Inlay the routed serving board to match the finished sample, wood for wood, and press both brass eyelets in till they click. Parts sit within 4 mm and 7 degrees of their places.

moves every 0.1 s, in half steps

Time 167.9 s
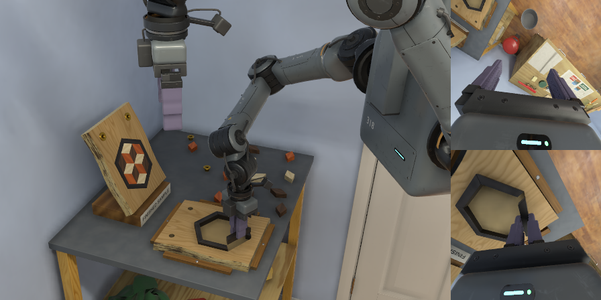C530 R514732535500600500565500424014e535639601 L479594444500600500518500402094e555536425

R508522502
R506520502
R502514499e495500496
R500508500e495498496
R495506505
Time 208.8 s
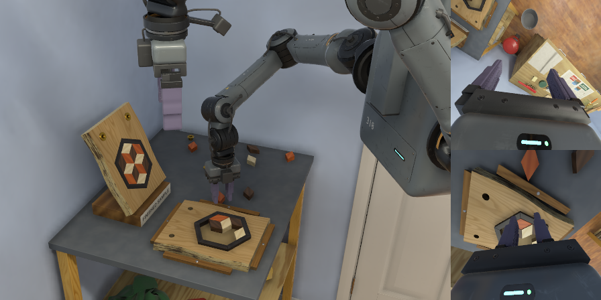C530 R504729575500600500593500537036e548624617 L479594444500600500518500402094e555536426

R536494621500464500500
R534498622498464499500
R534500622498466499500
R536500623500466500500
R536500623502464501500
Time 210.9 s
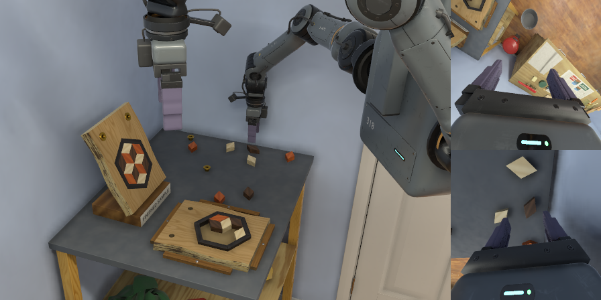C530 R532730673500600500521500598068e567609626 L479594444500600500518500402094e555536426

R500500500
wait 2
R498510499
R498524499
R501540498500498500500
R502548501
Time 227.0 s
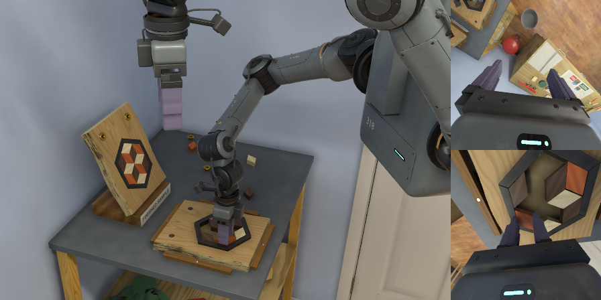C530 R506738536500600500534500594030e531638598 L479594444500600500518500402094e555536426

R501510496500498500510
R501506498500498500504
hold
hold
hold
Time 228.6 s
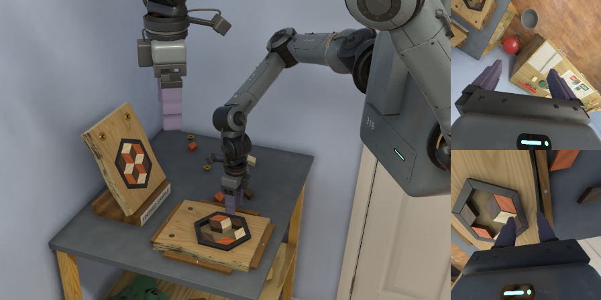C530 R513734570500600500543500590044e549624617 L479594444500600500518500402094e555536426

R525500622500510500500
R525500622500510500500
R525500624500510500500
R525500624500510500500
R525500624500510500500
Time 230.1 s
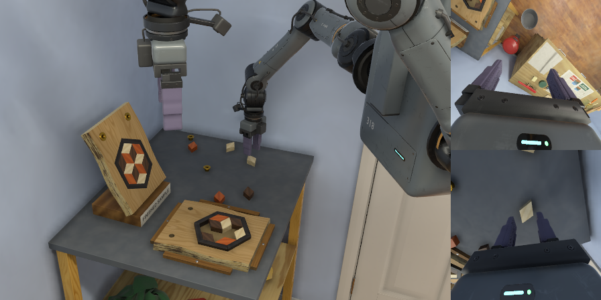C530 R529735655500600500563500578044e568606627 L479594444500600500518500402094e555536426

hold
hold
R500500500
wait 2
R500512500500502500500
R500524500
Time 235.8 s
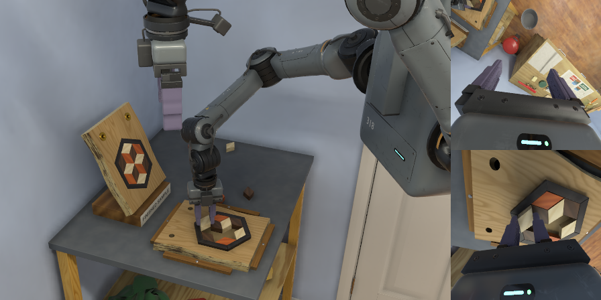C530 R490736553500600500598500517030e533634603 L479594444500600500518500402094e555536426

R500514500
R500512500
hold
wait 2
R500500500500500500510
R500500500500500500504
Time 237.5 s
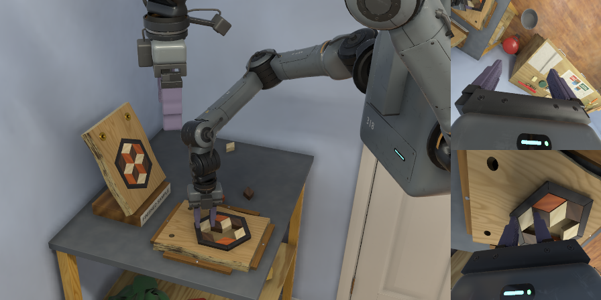C530 R490739554500600500598500517034e533635602 L479594444500600500518500402094e555536426

R500488500
R500472500500502500500
R500456500500508500500
R500448500500514500500
R499462502500516500500
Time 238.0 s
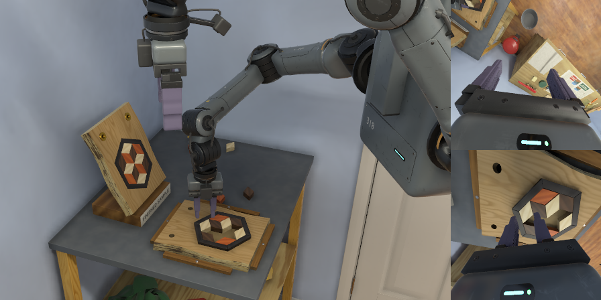C530 R490729554500600500599500510034e534631605 L479594444500600500518500402094e555536426

R500486500500516500500
R501498498500510500500
R500500500500504500500
hold
hold
hold
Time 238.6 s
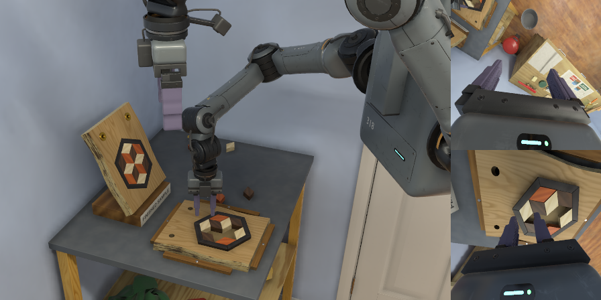C530 R490728554500600500600500504034e534631605 L479594444500600500518500402094e555536426

B498497504
B493488515
B487476530
B481464545
B476456556
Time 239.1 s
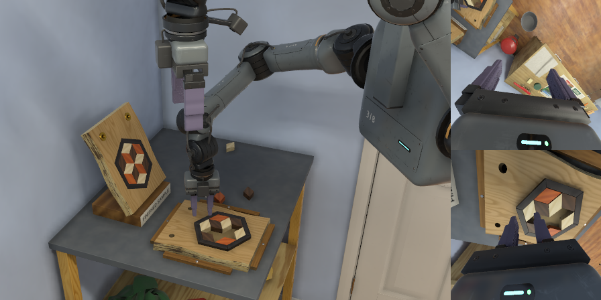C530 R488728554500600500599500514034e527631609 L488594443500600500528500404094e563536432

B473450563
B473448565
B474448564
B476453559
B479461549
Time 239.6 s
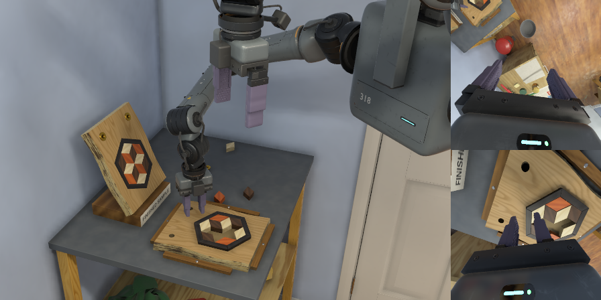C530 R482728554500600500593500537034e507631617 L509594447500600500550500413094e585536453

B485472536
B491484521
hold
hold
hold
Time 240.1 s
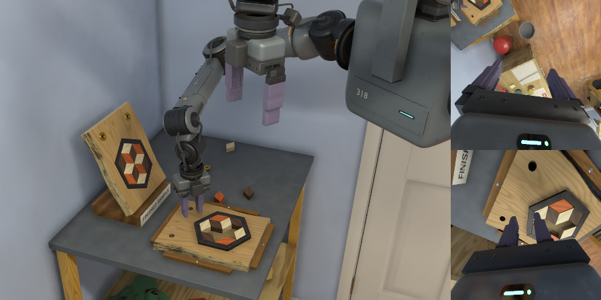C530 R481728553500600500591500542034e501631618 L513594448500600500555500416094e590536460

hold
hold
hold
R499500516500500500510
R498502537
R496504572
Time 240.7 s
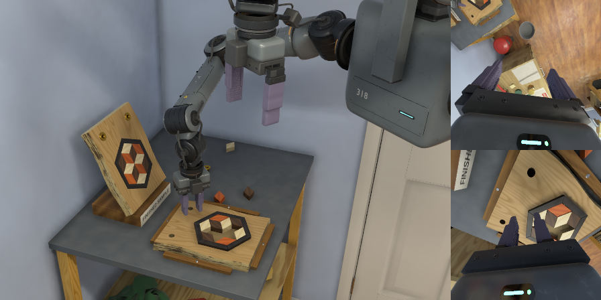C530 R481729557500600500591500542038e502630621 L513594448500600500554500416094e590536460

R495504596
R496504617
R494506623
R495506626
R495504626
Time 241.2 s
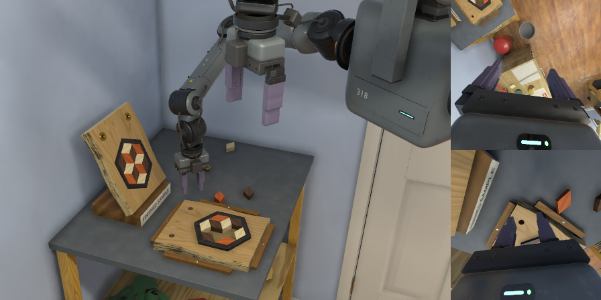C530 R479730588500600500591500542044e513619639 L513594448500600500554500416094e590536460

R493504625
R493506625
R493506625
R495506626
R493504625
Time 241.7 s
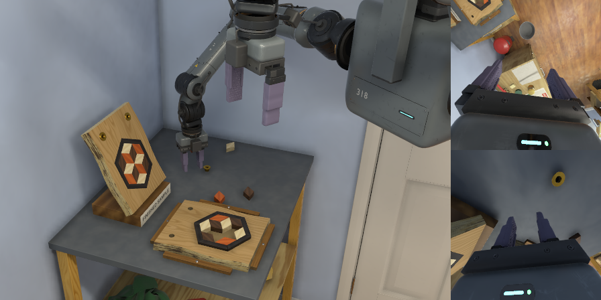C530 R477732623500600500591500542044e522608649 L513594448500600500554500416094e590536460

R493504625
R495506626
R495506626
R493504625
R494504623
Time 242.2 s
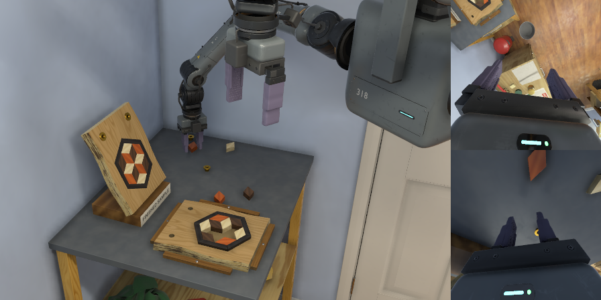C530 R475733658500600500591500542044e524605651 L513594448500600500554500416094e590536460

R495506605
R496506586
R498508558
R498508535
R500506515
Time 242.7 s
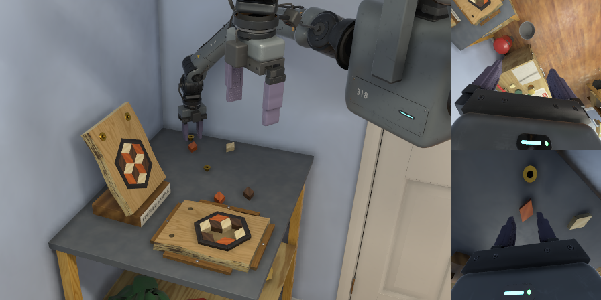C530 R475735678500600500591500542044e523611650 L513594448500600500554500416094e590536460

R499502504
hold
hold
hold
hold
R500512500
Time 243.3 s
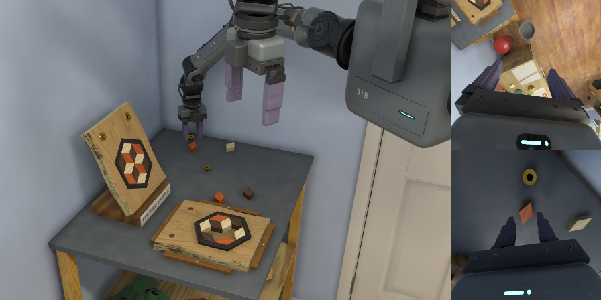C530 R474735679500600500591500542044e523612649 L513594448500600500554500416094e590536460

R501526498
R501534496
R500532500
R499524502500502500500
R500516500500502500475
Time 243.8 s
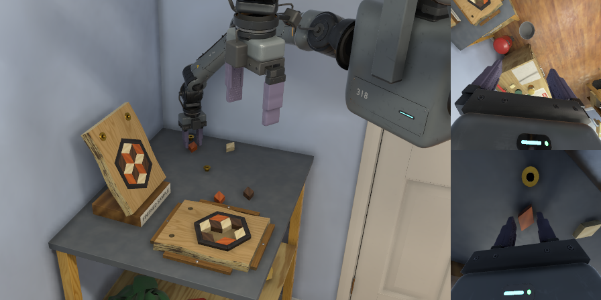C530 R474743679500600500591500541044e521619647 L513594448500600500554500416094e590536460

R500508500
R500504500
hold
hold
hold
R500498500
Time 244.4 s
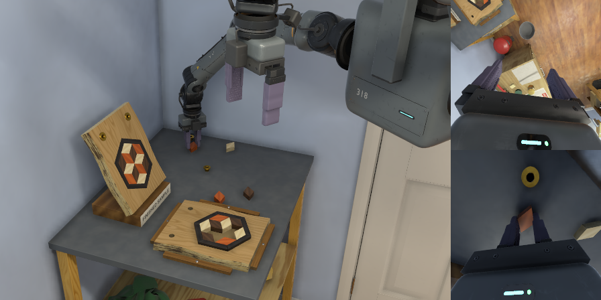C530 R474744679500600500591500541030e521620646 L513594448500600500554500416094e590536460

R501484498500498500500
R502466492500496500500
R506446466500486500500
R510436434500474500500
R518442407501462498500
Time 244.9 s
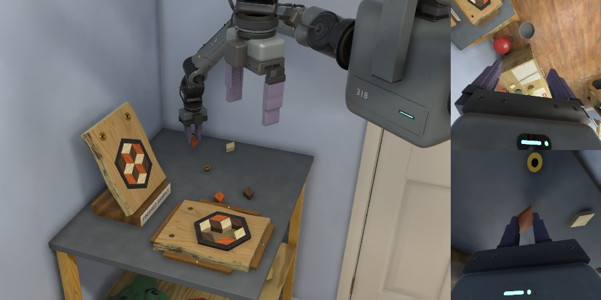C530 R476733671499600500586500551030e524607651 L513594448500600500554500416094e590536460

R523458390499454498500e526450518 Le500500500
R524478380498450499500
R523492377498450499500
R525500378501450498500
R525500378500450500500
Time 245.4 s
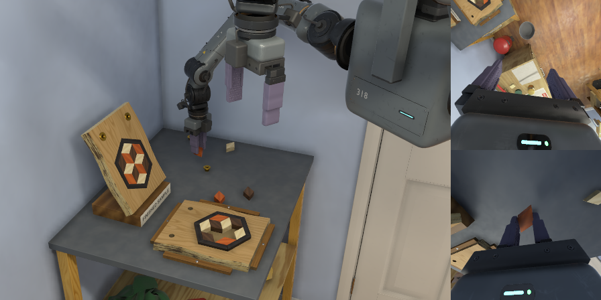C530 R482727639500600501554500584030e528599653 L513594448500600500554500416094e590536460

R525500378498448499500
R523500377498448499500
R523500377500450500500
R525502378500450500500
R525502378500450500500
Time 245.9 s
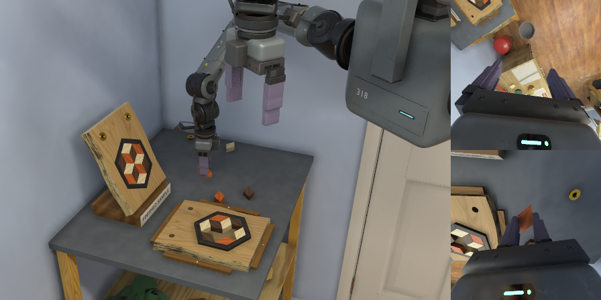C530 R489727605499600500508500600030e522607649 L513594448500600500554500416094e590536460

R523500377501450498500
R523500377501450498500
R525500378500450500500e454558443
R525500378500450500500
R521500383500452500500
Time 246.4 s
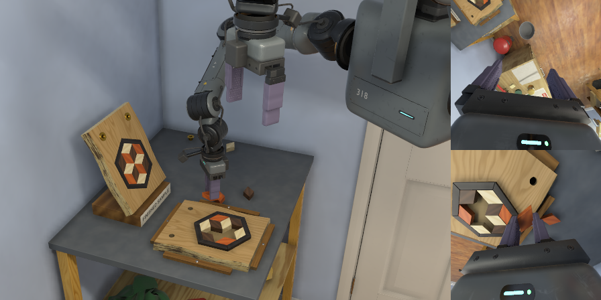C530 R496727572500600500460500592030e510623635 L513594448500600500554500416094e590536461

R519500397500458500500
R515500417500466500500
R512500445500476500500
R507500467500486500500
R502500486500494500500
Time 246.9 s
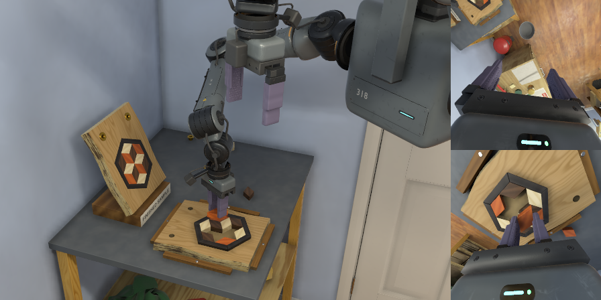C530 R499727552500600500436500577030e503633620 L513594448500600500554500416094e590536461

hold
hold
hold
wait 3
R495508495
R491516487
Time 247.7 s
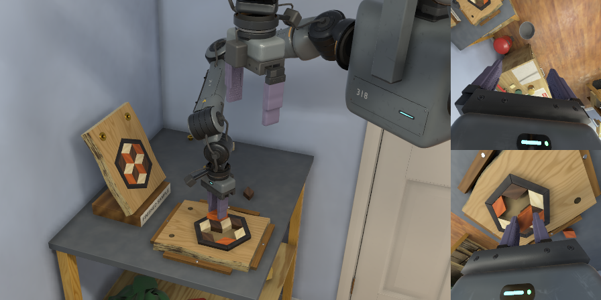C530 R499727551500600500435500576030e503633619 L513594448500600500554500416094e590536461

R488524484
R485528485
R489528488
R494522492
R497516497
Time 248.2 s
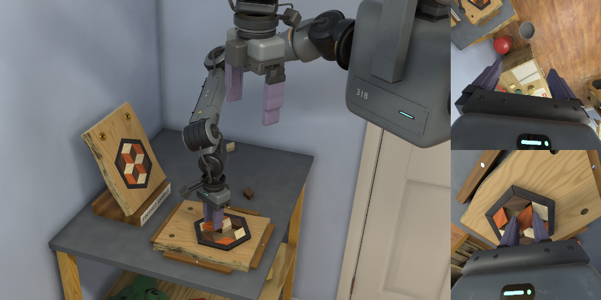C530 R496734547500600500435500576030e503637615 L513594448500600500554500416094e590536461

R498512499
R498512499
R498514501
R498514501
R498512501
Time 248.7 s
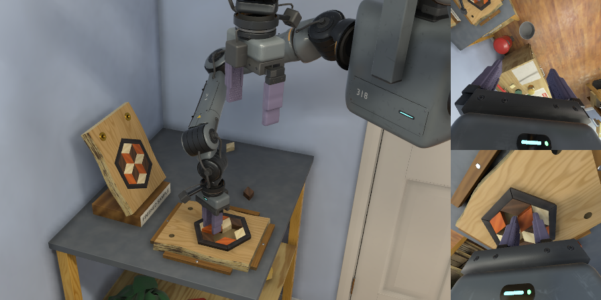C530 R496738547500600500435500576030e503639614 L513594448500600500554500416094e590536461

hold
hold
hold
R500500500500500500510
R500500500500500500504
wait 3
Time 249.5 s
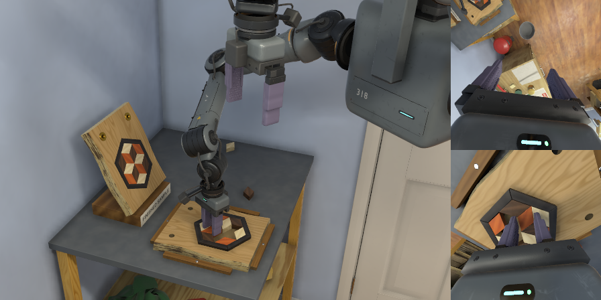C530 R495739548500600500435500576034e503639614 L513594448500600500554500416094e590536461

hold
hold
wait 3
R500486506
R499472518
R489474553500502500500
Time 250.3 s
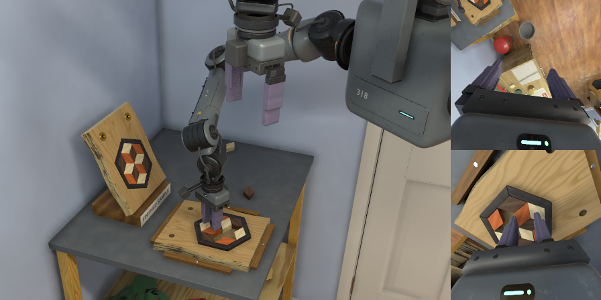C530 R495735550500600500435500576034e503637616 L513594448500600500554500416094e590536461

R481482588500504500510
R476492612500504500500
R474498619
R482500622500504500500
R494500623500506500500
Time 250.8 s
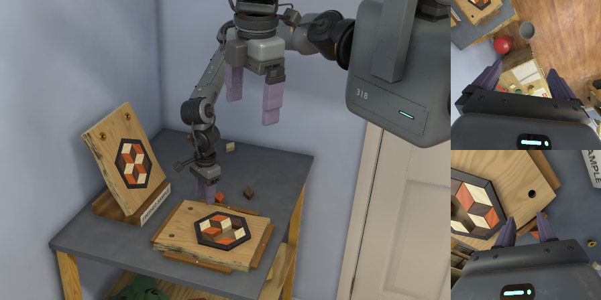C530 R489733582499600500438499579044e512624637 L513594448500600500554500416094e590536460

R506500624
R516500625500504500500
R523500623500506500500
R528500620
R530500621498504499500
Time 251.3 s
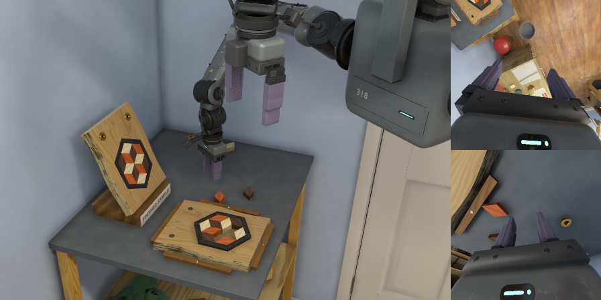C530 R495734616500600500442500581044e523606650 L513594448500600500554500416094e590536460

R530500621498506499500
R529500623
R530500621500504500500e527462514
R529500623e522472510
R528500620500504500500e515480506
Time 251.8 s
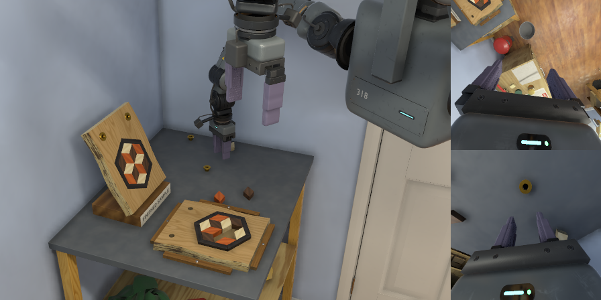C530 R503734650500600500445500583044e531595655 L513594448500600500554500416094e590536461

R530500621500506500500e513488506
R529502617e507498504
R525502603502504501500e500502500
R522502583
R515506556500502500500
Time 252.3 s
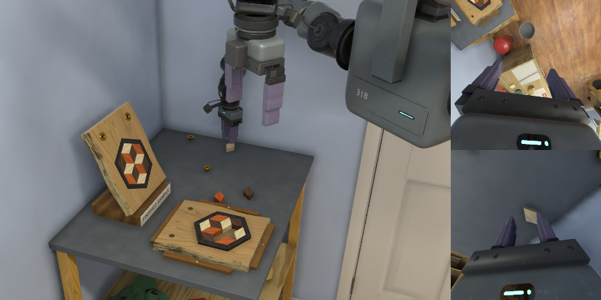C530 R510734677500600500448500585044e532594655 L513594448500600500555500416094e590536461

R507506533
R502506513
R503502505
hold
R500500500
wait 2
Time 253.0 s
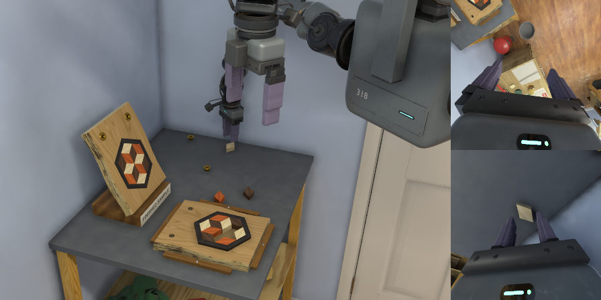C530 R510735680500600500448500586044e531596655 L513594448500600500554500416094e590536461

R501512498
R501524498500502500500
R501532498
R500532500
R500526500
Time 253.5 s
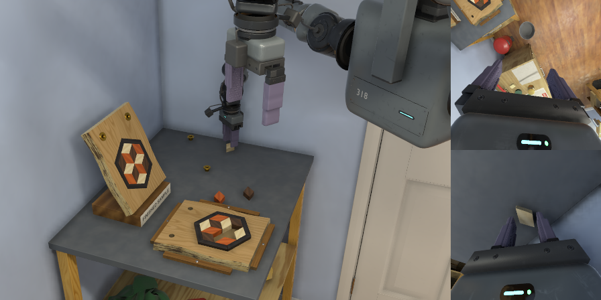C530 R510741680500600500449500586044e529602654 L513594448500600500554500416094e590536461

R500518500500500500475
hold
hold
R498500499
hold
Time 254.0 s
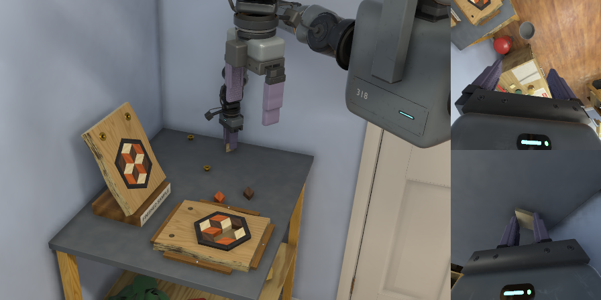C530 R510744680500600500449500586030e528604654 L513594448500600500554500416094e590536461

hold
R500498500
R501484498
R500468492
R499448468
R490436439500498500500
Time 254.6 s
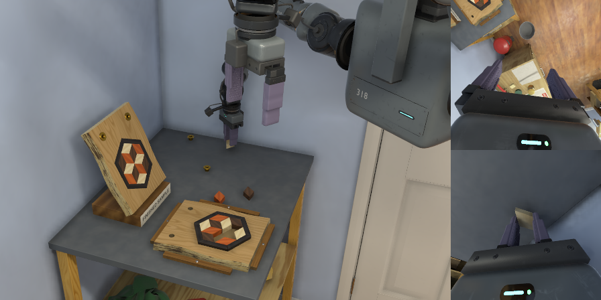C530 R510737677500600500449500586030e531596655 L513594448500600500554500416094e590536461

R466442424
R438458420500496500500
R413476427
R402490436498498499500
R404498429498498499500
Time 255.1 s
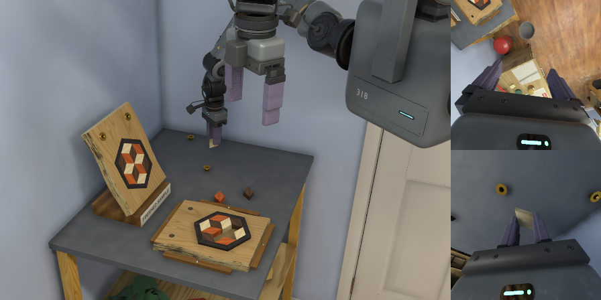C530 R492727657500600500447500585030e531592655 L513594448500600500554500416094e590536461

R416502416500496500500
R444502399502496501500
R474500388502496501500
R502500384500496500500
R522500381498496499500
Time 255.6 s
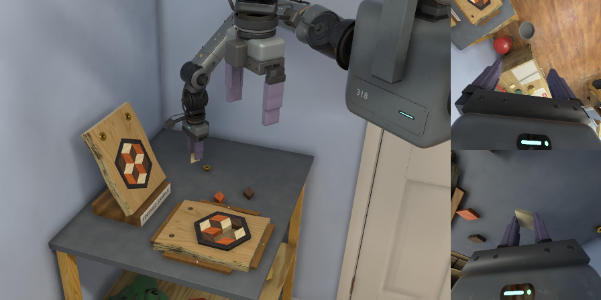C530 R480727629500600500444500583030e525602652 L513594448500600500554500416094e590536461

R532502382500496500500
R534502383500496500500
R534500383498494499500
R535500385
R536500383501496498500e463550462
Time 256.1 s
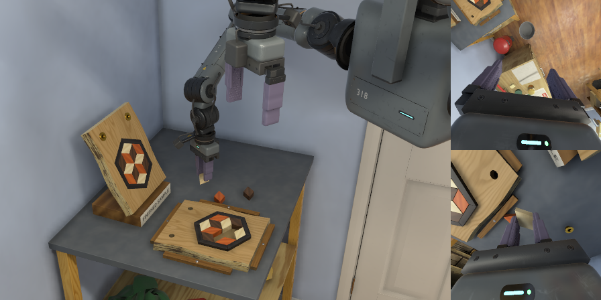C530 R489727597500600499440500580030e520611647 L513594448500600500554500416094e590536461

R534500383501496498500e459556453
R532498382500496500500
R537502384500496500500
R534500383500494500500
R532500388
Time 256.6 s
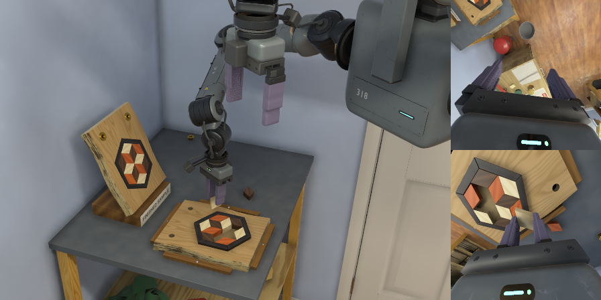C530 R499727564500600500437500577030e509628631 L513594448500600500554500416094e590536461

R529500404500496500500
R524500424e474532432
R515500448e479514448
R509500469500498500500e485502466
R506502487e490496483
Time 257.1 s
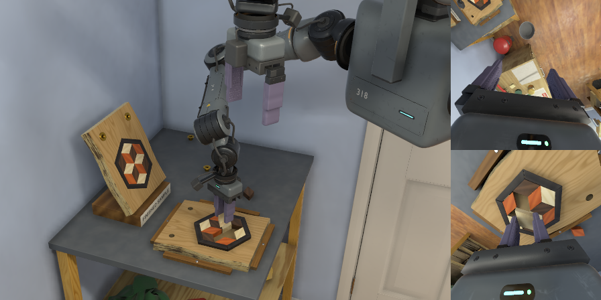C530 R504727546500600500435500576030e502636615 L513594448500600500554500416094e590536460

Re494494492
hold
R500500500
hold
hold
hold
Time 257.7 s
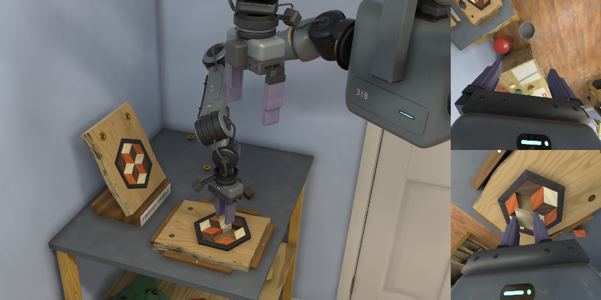C530 R505727545500600500435500576030e501635615 L513594448500600500554500416094e590536461

R493506496
R488516490
R485524485500502500500
R484528485
R487526488
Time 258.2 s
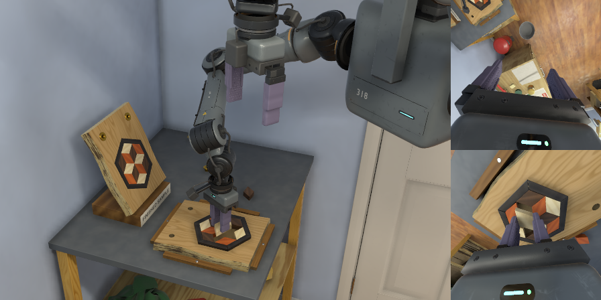C530 R501733542500600500435500576030e501637611 L513594448500600500554500416094e590536461

R493522494
R497516497
R498512499
R500512500
R500514500
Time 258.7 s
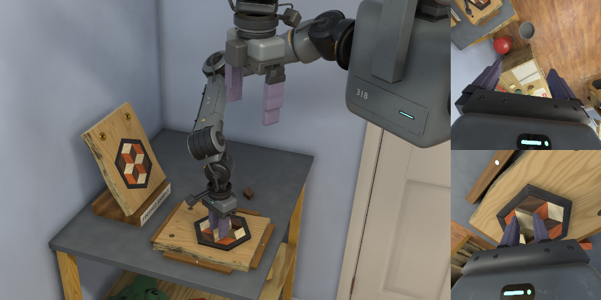C530 R501737541500600500435500576030e501640610 L513594448500600500554500416094e590536461

R500514500
R500512500
hold
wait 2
R501500498500500500510
R501500498500500500504
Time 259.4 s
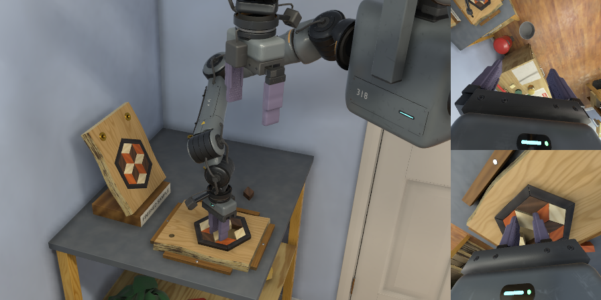C530 R501739541500600500435500576030e502641609 L513594448500600500554500416094e590536461

hold
hold
hold
hold
hold
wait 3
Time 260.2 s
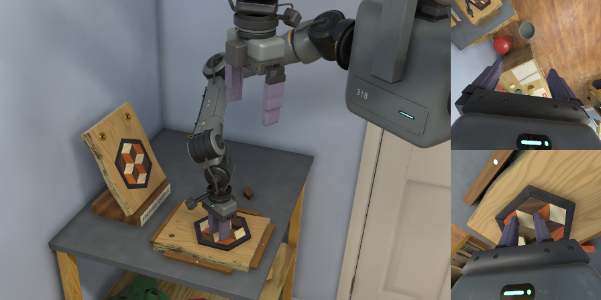C530 R501739541500600500435500576034e502641609 L513594448500600500554500416094e590536461

R500484506
R500472521500496500500
R498474558500488500500
R500486596500480500510
R501494619500476500500
